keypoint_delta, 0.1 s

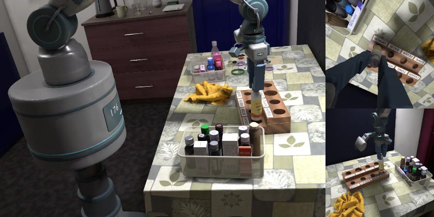R 237 459 994, 0 100 1, -7 -1 100, 23. Base. Camera 625, -7 45 89, 99 15 0

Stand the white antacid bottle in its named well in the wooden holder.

R500500500500499504501499495 B500500500
